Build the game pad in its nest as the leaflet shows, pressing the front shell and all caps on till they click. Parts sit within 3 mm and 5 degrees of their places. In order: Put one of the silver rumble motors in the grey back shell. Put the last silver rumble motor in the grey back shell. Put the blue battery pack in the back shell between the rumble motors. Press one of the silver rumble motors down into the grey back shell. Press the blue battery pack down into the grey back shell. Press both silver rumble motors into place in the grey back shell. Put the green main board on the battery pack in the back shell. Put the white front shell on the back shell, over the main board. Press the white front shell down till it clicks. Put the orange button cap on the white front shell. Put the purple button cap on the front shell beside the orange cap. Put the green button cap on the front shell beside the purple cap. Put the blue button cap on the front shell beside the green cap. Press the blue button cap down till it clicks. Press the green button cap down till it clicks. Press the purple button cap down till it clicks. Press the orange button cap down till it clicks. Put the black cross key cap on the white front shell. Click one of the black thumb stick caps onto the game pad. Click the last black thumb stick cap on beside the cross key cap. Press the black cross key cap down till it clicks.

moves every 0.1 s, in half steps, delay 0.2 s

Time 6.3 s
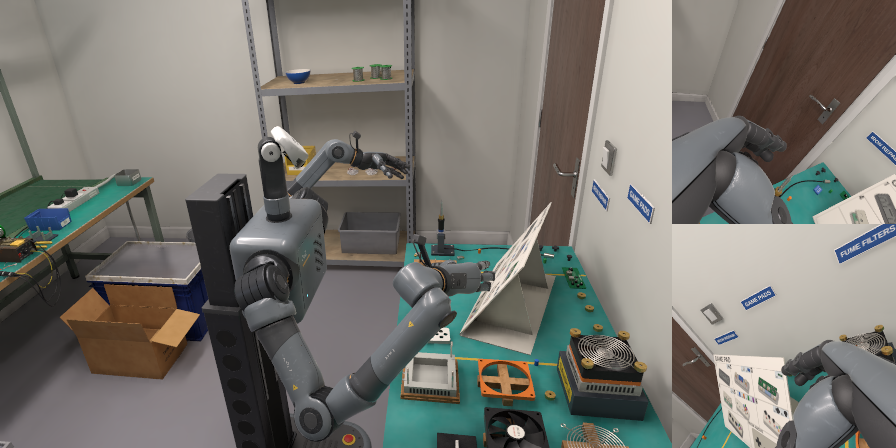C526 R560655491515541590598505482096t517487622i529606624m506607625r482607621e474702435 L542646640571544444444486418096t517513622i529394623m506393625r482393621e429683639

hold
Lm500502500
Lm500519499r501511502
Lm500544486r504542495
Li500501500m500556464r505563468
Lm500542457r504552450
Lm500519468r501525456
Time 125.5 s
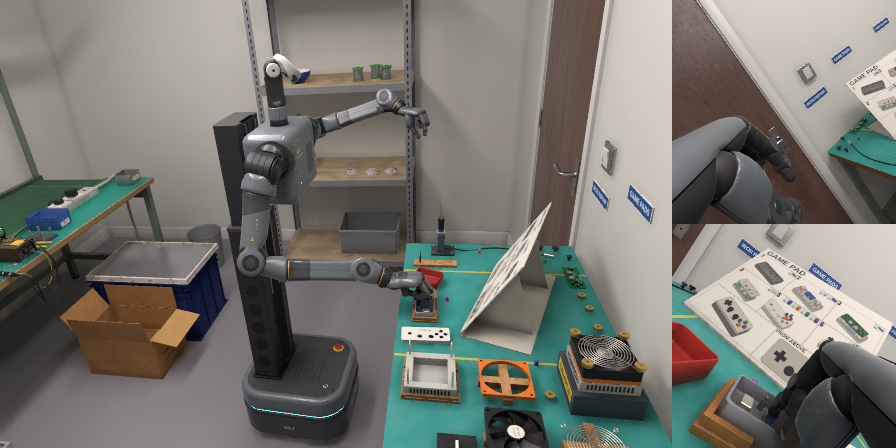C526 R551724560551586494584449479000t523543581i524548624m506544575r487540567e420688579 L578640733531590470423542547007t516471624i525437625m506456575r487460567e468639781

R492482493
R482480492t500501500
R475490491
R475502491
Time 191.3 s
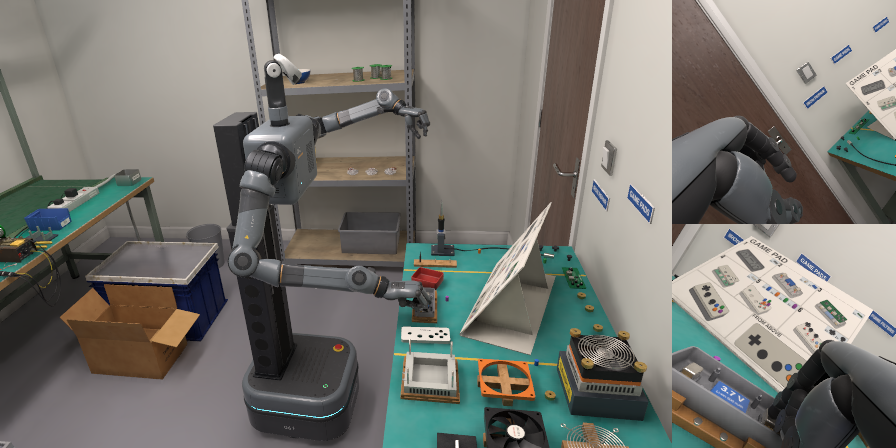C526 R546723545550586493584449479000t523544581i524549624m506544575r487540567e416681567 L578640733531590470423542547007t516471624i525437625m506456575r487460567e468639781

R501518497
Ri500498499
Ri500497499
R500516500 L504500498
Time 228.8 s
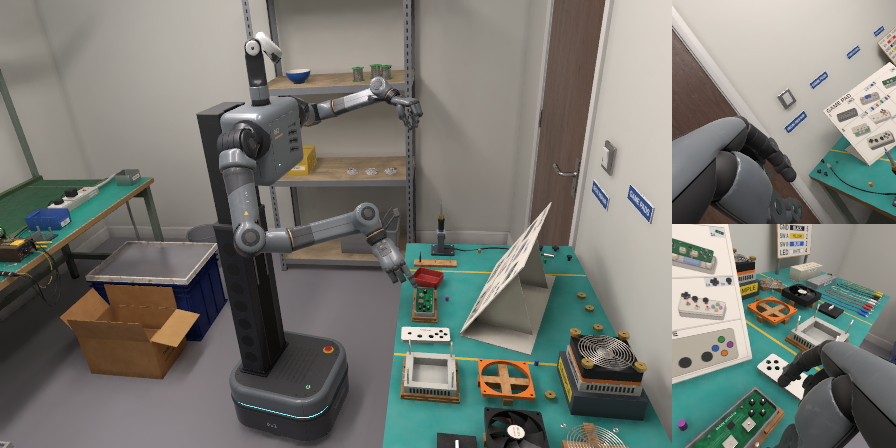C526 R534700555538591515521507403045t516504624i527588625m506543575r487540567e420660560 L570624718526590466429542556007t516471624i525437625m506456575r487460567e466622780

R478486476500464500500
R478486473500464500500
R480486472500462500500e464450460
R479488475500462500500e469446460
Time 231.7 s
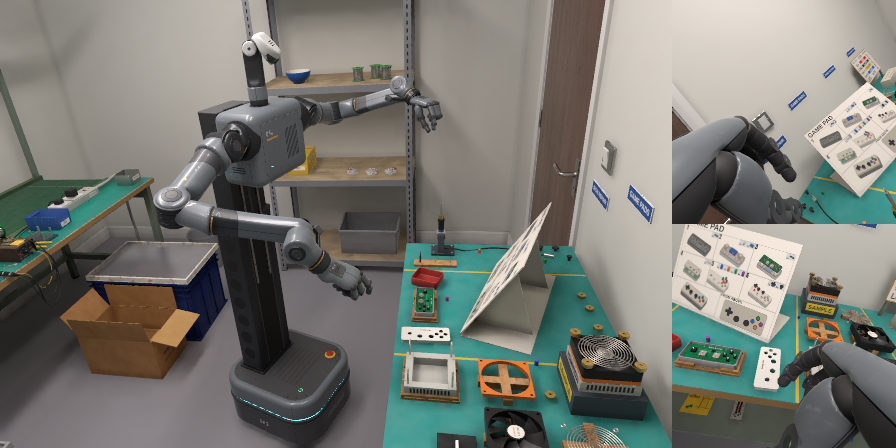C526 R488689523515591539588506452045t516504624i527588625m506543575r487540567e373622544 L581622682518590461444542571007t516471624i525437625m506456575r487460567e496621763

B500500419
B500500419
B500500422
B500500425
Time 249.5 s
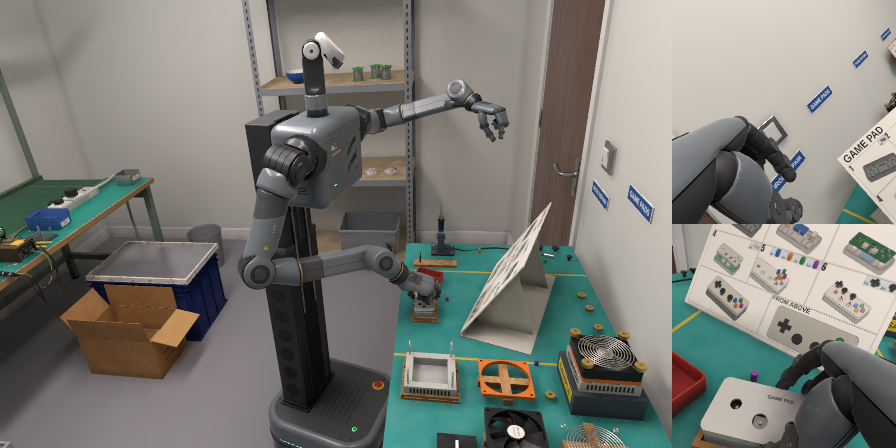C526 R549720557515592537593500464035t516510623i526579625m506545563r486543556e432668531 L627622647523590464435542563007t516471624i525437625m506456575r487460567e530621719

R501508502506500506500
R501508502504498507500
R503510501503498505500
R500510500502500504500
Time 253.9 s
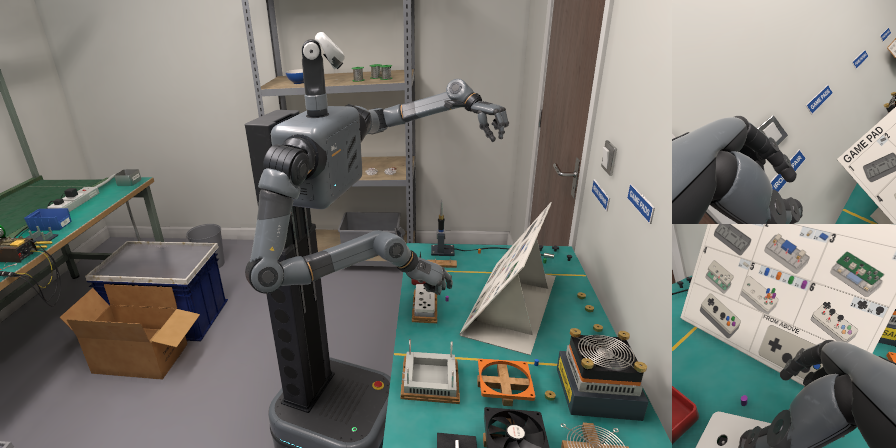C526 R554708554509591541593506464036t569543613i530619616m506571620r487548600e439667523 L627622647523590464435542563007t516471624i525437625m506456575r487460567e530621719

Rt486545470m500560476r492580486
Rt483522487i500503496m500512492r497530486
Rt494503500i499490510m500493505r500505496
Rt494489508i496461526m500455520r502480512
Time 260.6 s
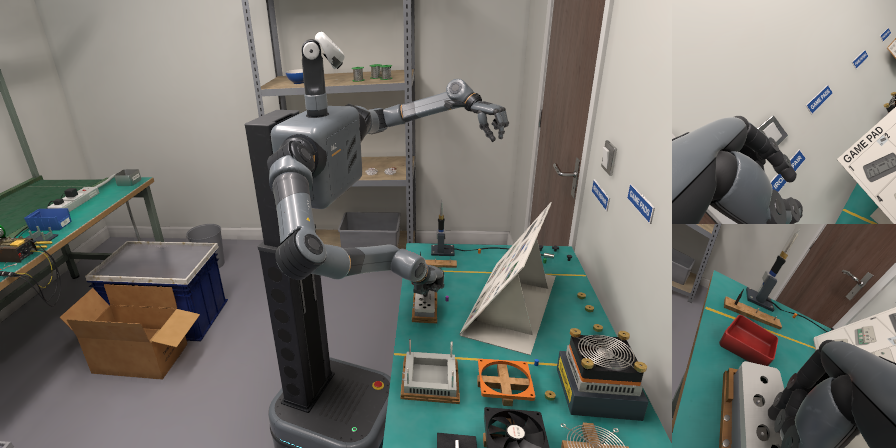C526 R552717557506599514567485573000t524543581i523546623m506544575r487540567e469634486 L627622648523590464435542563007t516471624i525437625m506456575r487460567e530621719

hold
Ri500502501
hold
R495520496
R495524496i500503501
R494528494
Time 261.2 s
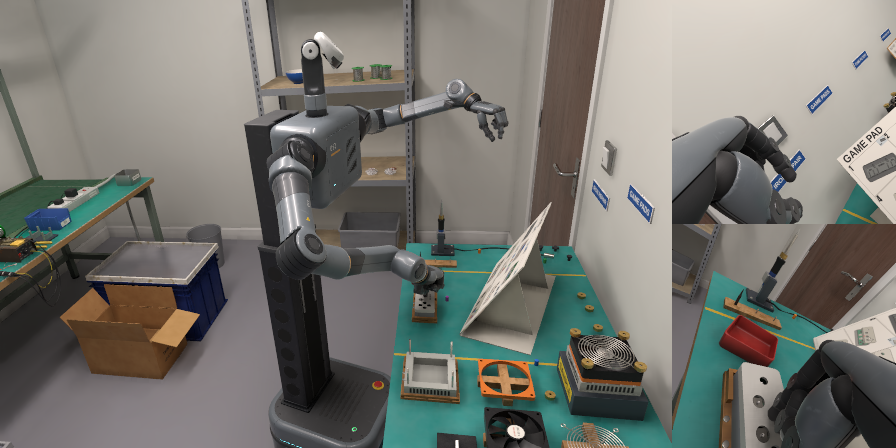C526 R552717558507599515567485573000t524544581i523545623m506544575r487540567e469634486 L627622648523590464435542563007t516471624i525437625m506456575r487460567e530621719

R493532492
R493536492i500505502
hold
R492536490
hold
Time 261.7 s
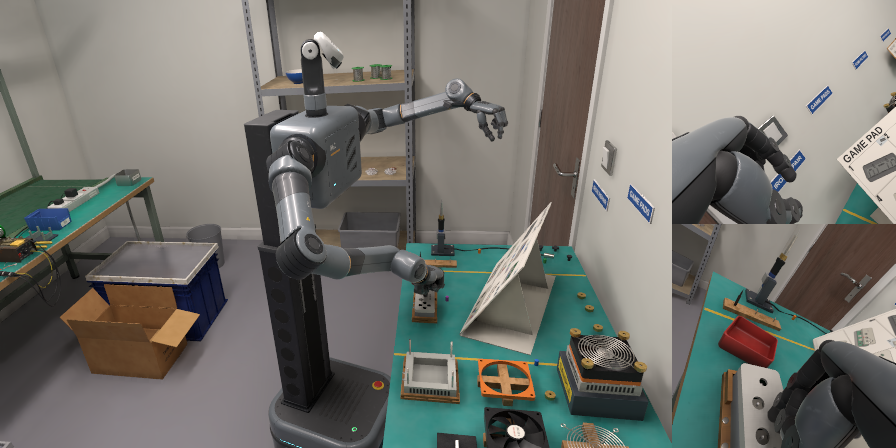C526 R552717558507599515567484573000t524544581i523544622m506544575r487540567e469634486 L627622648523590464435542563007t516471624i525437625m506456575r487460567e530621719

Ri501507503
hold
R493540492i501508503
R493542492i501508503
Ri501509503
Ri501510503
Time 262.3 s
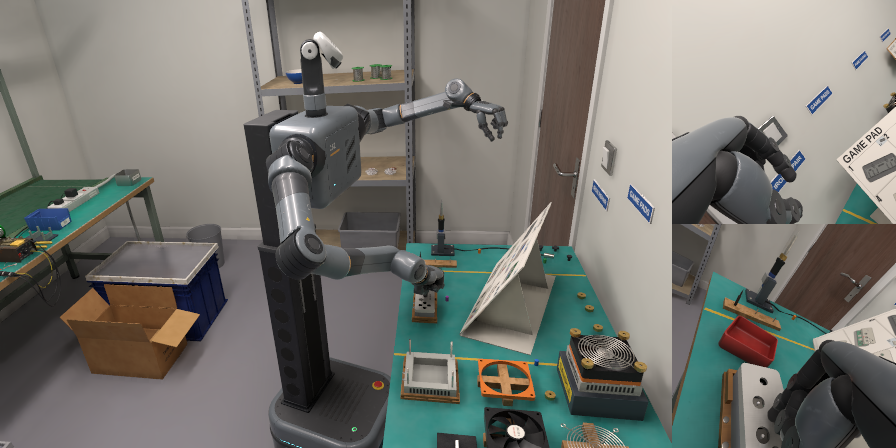C526 R552717558507599515567484573000t523543581i523544623m506544575r487540567e469634486 L627622648523590464435542563007t516471624i525437625m506456575r487460567e530621719

hold
Ri501511503
R494540494
R495524496
R495506496i501511503
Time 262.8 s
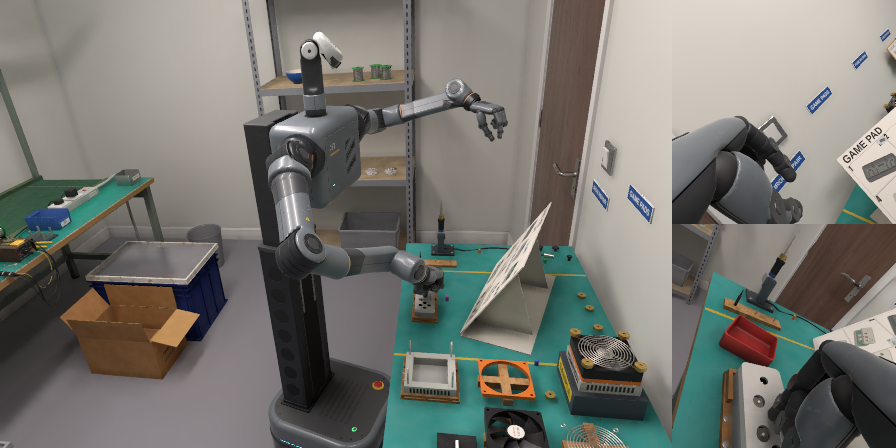C526 R552717557507599515567484573000t523543581i523545623m506544575r487540567e469634486 L626622648523590464435542563007t516471624i525437625m506456575r487460567e530621719

R497492499502502499500i501511503
R498478501509502495500
R497474499518502490500i500501501
R496478500524502485500i500496499
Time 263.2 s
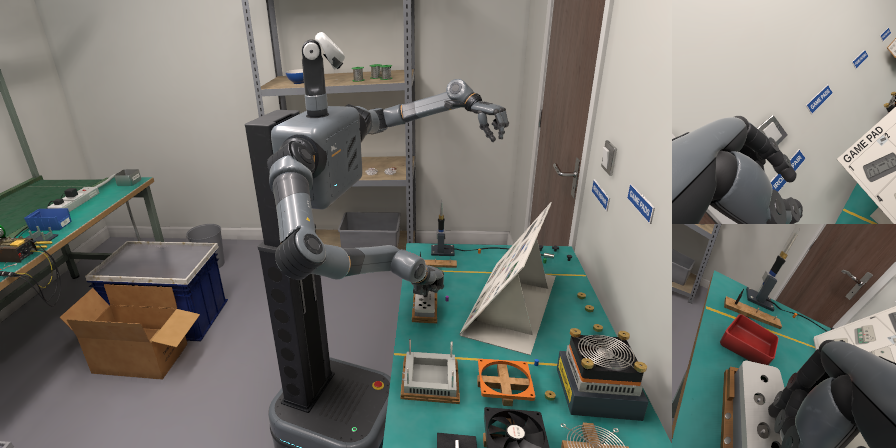C526 R552715557507598517567483572000t524544581i524552625m506544575r487540567e467633485 L628623647523590464435542563007t516471624i525437625m506456575r487460567e530621719

R496484500527502483500i500495498
R499486498528502485500i500495499e574410482
R501490490526504486500e581414490
R499490489525504486500e549452498
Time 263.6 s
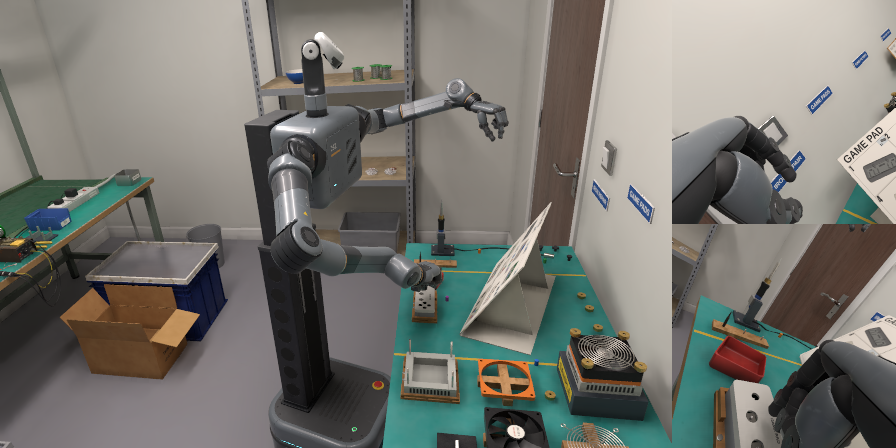C526 R551711558518593533565464567000t524544581i524548624m506544575r487540567e473621482 L627622648523590464435542563007t516471624i525437625m506456575r487460567e530621719

R495492498519502489500
R494492501514500492500
R497496499509500495500
hold
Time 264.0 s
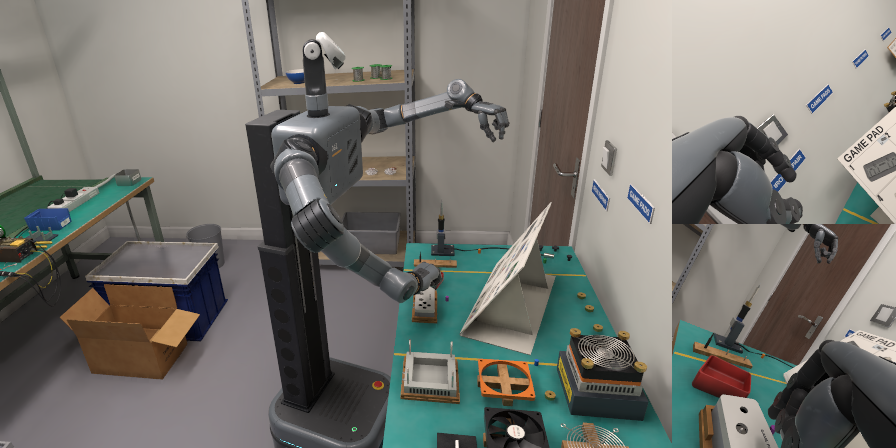C526 R552709557527585546563449558000t524544581i524547624m506544575r487540567e480615481 L628622648523590464435542563007t516471624i525437625m506456575r487460567e530621719

hold
hold
R498500501
Lt500502500i500496501m500500502
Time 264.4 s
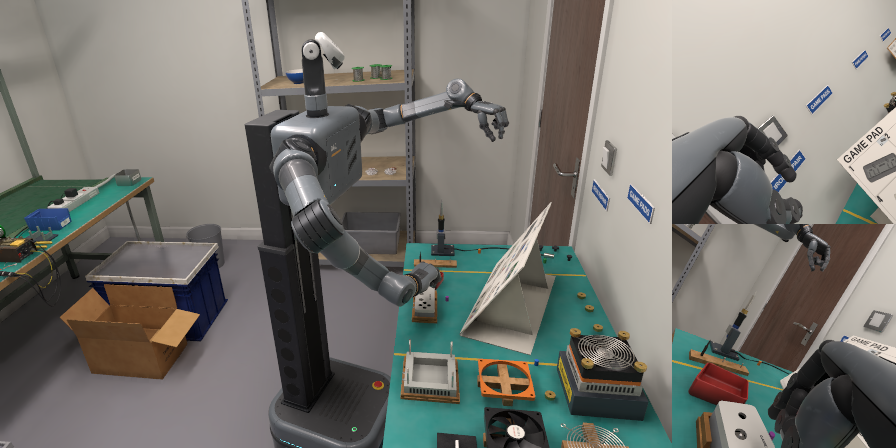C526 R552709557528583548562446557000t524544581i524547624m506544575r487540567e480615482 L628622647523590464435542563007t516471624i525437625m506456575r487460567e530621719

Lt500513502i501484503m500498516
Lt500528501i503469501m500480538
Lt501536499i503465498m500456546
Lt501530496i503472495m500446532
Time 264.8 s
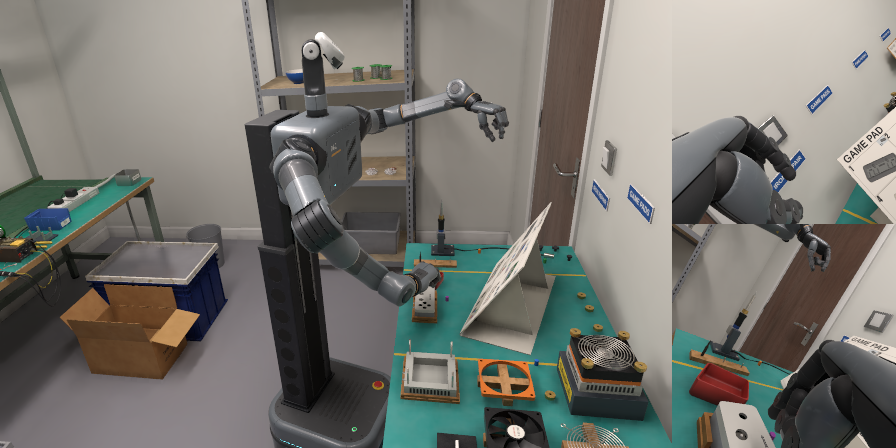C526 R551708557528583548562446557000t524544581i524547624m506544575r487540567e480615481 L627622647523590464435542563019t516477625i526427627m506456585r487460567e530621719

Lm500457513
Lt500508498m500474501
Li500498500
Lm500495499
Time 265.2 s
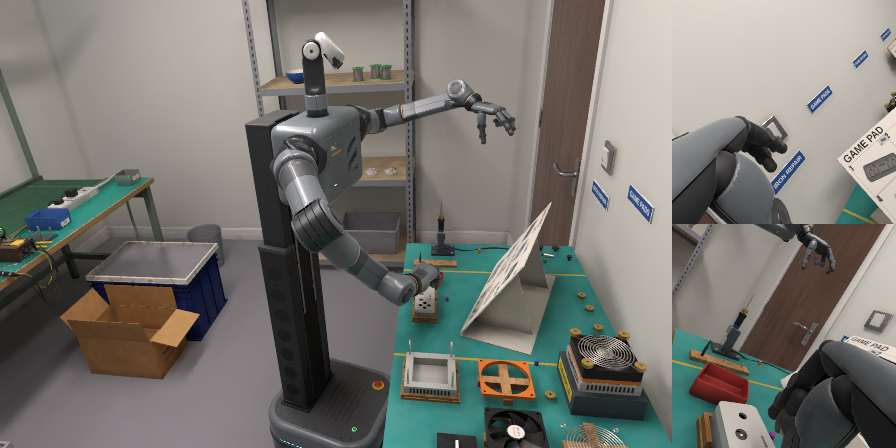C526 R551709557528583548562446557000t524544581i524547624m506544575r487540567e480615481 L627622647523590464435542563096t517511622i529395623m506401626r487460567e530621719

Li500502501m500499499
R494496489 L499514498501504502500t500494502i499512502m500506500
R484490475498502501500 L495534496503510501500t500489502i498516501m500512500
R470480455496504500500 L492560493505518502500t500488501i499513500m500513500
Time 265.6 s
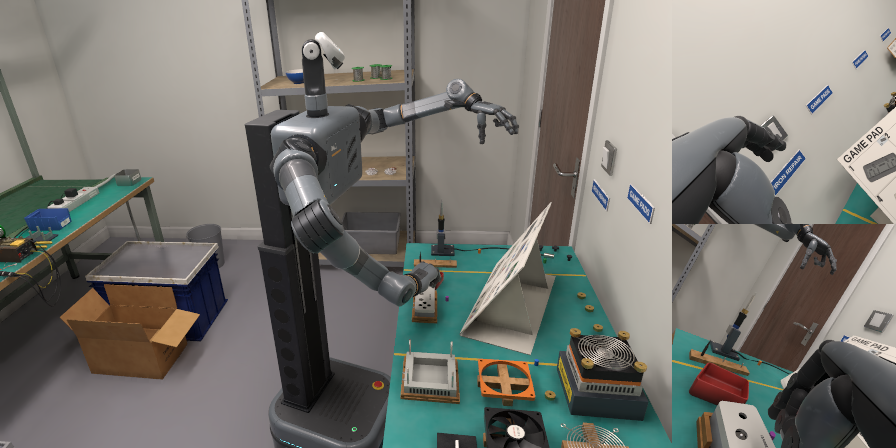C526 R551708557528583548562446557000t524544581i524547624m506544575r487540567e480615481 L627623647523590464435542564096t517513622i529395624m506393624r487460567e530621719

R460472440494506501500 L489582492509526504500t500488500i499510499m500512500
R451468429491508500500 L488598491509530504500t500490500i499511500m500512500
R448464422488508500500 L487606489509530504500t500488500i499513500m500512500
R444464419486508499500 L487610489511530503500t500487500i499513500m500512500
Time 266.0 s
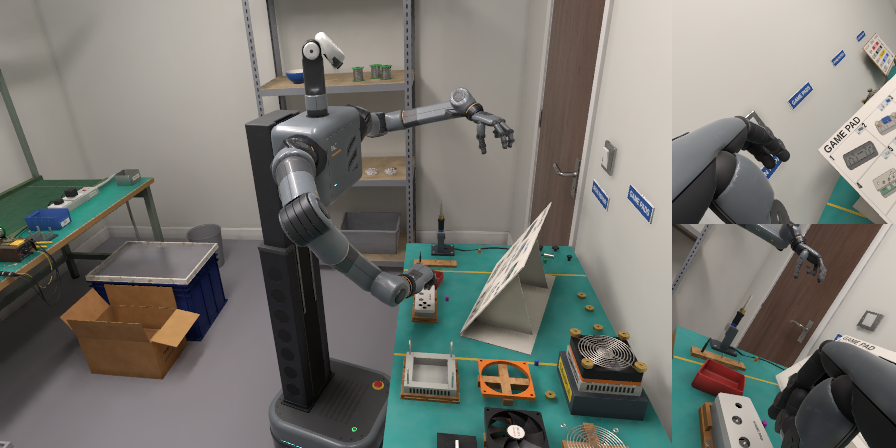C526 R544704546529585544564449557000t524544581i524547624m506544575r487540567e468605478 L626637646516593466445537575071t517498624i527412624m506409625r487460567e531627717

R445462421486508499500 L487610489510530501500t500489500i499512500m500512500
R443462422486508499500e404452516 L487610489510530501500t500490500i499511500m500512500e518538474
R443462422486510499500e404456525 L489610488512530500500t500491500i500504500m500512500e521538472
R441464423485510497500e411456533 L487608489512532500500t500491500i500504500m500505500e526532472
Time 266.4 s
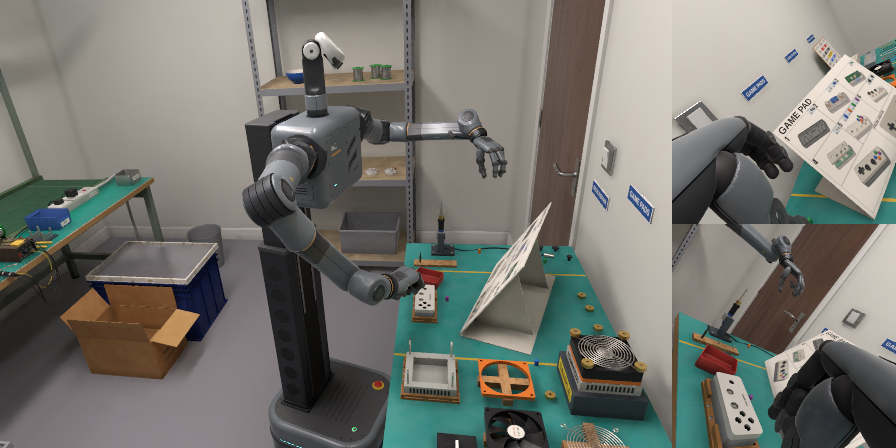C526 R531694526533589531568455558000t524544581i524547624m506544575r487540567e449593480 L622664644506595470465530589039t517483624i526430625m506426625r487460567e534634713

R443462422483508498500 L487606489513534499500t500498500i500500501m500502500e529528470
R441462423483508498500 L487600489513536499500t500498499i500504499m500502499r500500499
R443462422483510498500 L487594489512536498500t500498500i500501500m500502500r500500501
R444462423484512500500 L486592487512536498500t500497500i500502500m500501500r500501500
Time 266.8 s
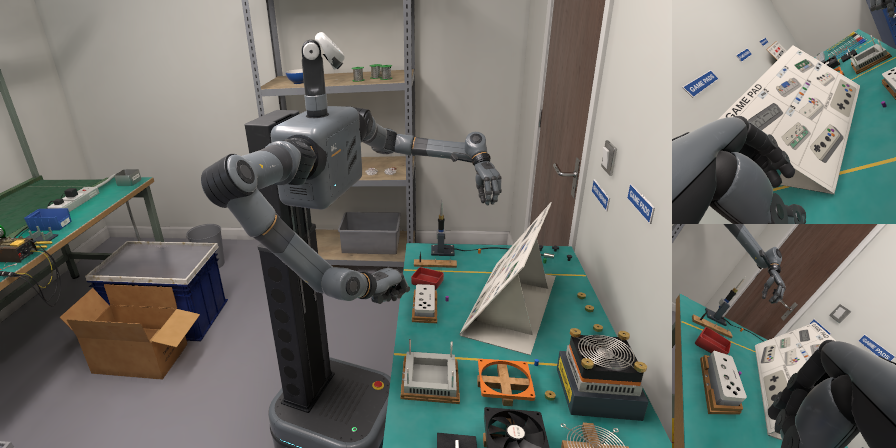C526 R520687511536592518571461558000t524544581i524547624m506544575r487540567e430583489 L620684642500597477485522596029t517477624i525432625m506431625r487460567e540641706

R444460423484512500500 L486596487513536495500t500494499i500503500m500502500r500500499
R446458422485512502500 L486592487511532496500t500498500i500499500m500501500r500500499
R448454422488512502500 L485586490510526497500t500497500i500501500m500502500
R450452422489512504500 L488570491507518496500t500500501i500498500m500500501r500500501
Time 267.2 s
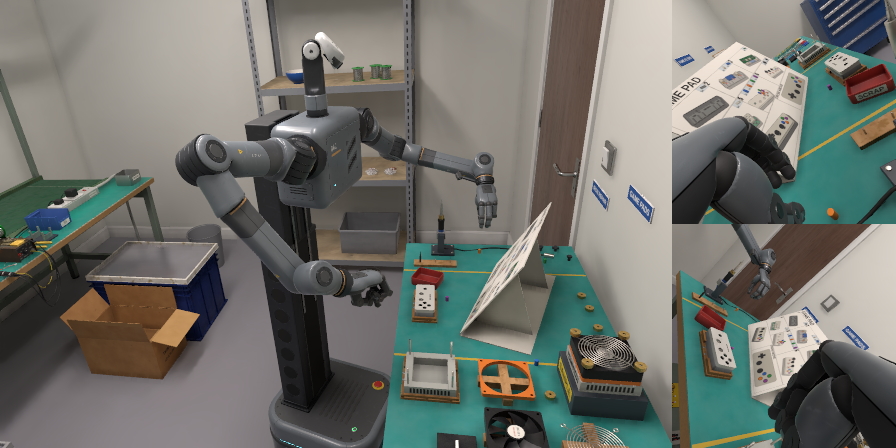C526 R508679494537593503576467557000t524544581i524547624m506544575r487540567e418575500 L617705640497599487512513598022t517473623i525436625m506434624r487460566e547645698

R453448423492514507500 L492548493505512497500
R460440424499516510500 L495526496m500499500
R468432426507518512500
R483430441515516515500
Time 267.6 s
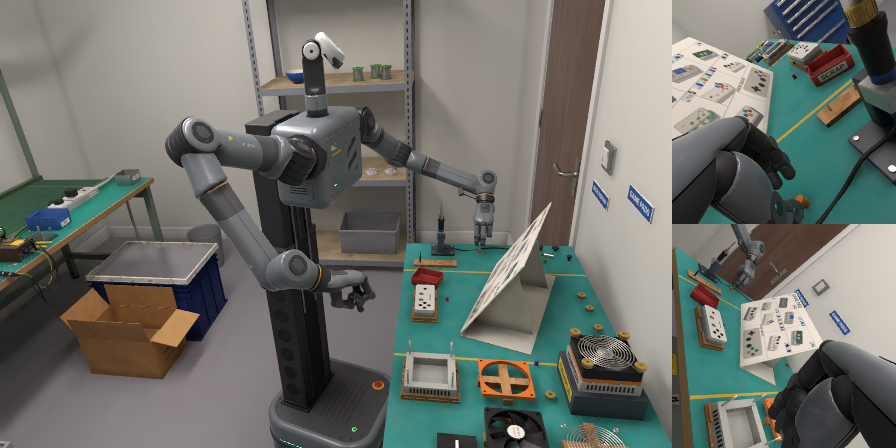C526 R497667477533594493582475551000t524544581i524547624m506544575r487540567e414569509 L615718639497600492525509597022t517472624i525434625m506434625r487460567e549648694

R499434457523514517500
R504434461528514517500
R500432454528516517500
R491428443525518516500
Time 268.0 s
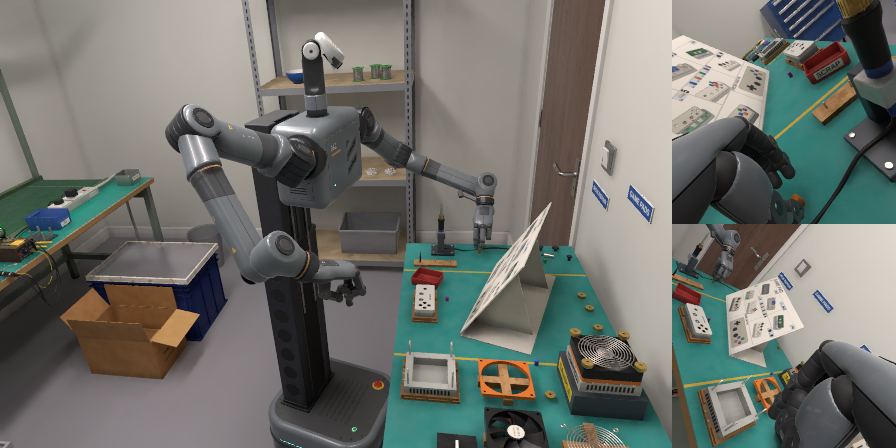C526 R494653466522597502590479538000t524544581i524547624m506544575r487540567e417564509 L615719638498600492524509597022t517472624i525434625m506434625r487460567e549648694

R481426433520516516500
R471428427514514513500
R466434425509514511500
R465444428504514511500
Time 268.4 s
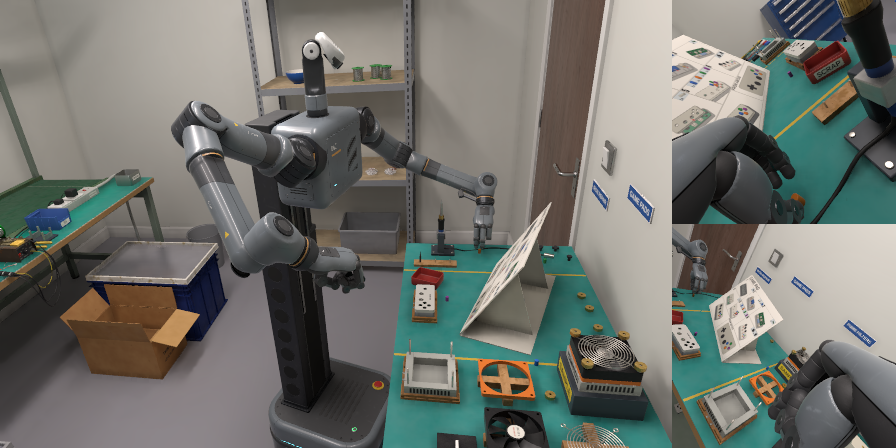C526 R491637453512598516596484524000t524544581i524547624m506544575r487540567e421563505 L615718638498600492524509597022t517472624i525434625m506434625r487460567e549648694

R468454438502510508500
R473464451501508506500
R481476465
R489486481499502503500
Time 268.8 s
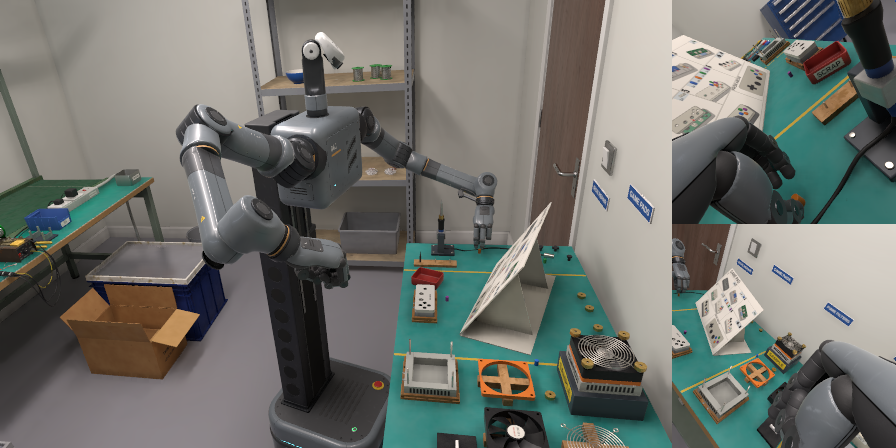C526 R483625439507598519598490515000t524544581i524547624m506544575r487540567e424565501 L615718638498600492524509597022t517472624i525434625m506434625r487460567e549648694

R496494493
hold
hold
L500502500
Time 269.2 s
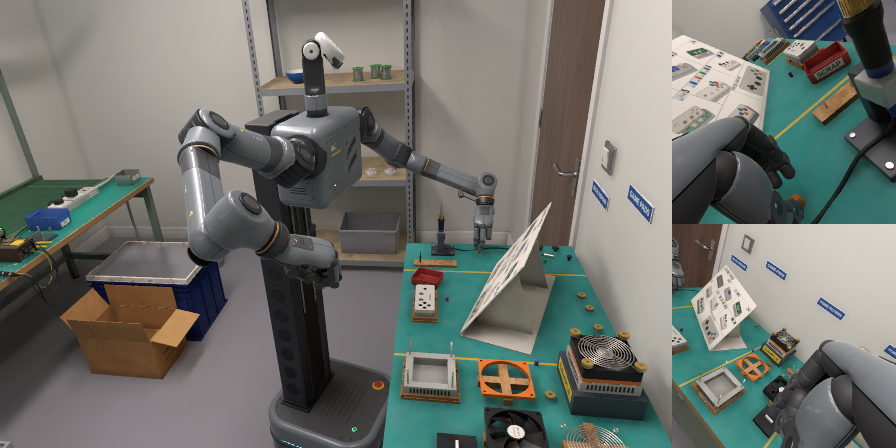C526 R481623435506598519599492513000t524544581i524547624m506544575r487540567e425566500 L615718638498600492524509597022t517472624i525434625m506434625r487460567e549648694

L502512499
L504524498
L504526498
L502524499
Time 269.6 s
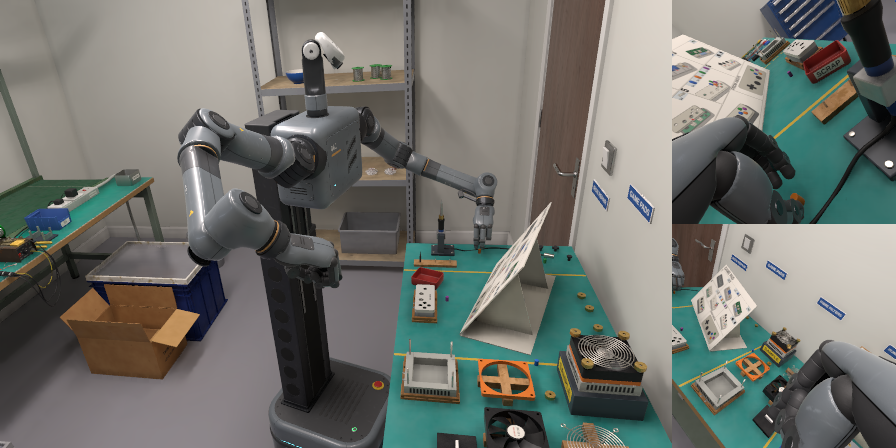C526 R481623435506598518599492513000t524544581i524547624m506544575r487540567e425566500 L615720638498600492524509597022t517472624i525434625m506434625r487460567e549649692

L499520498
L500514500
L501508502t500502500
Lt499503500
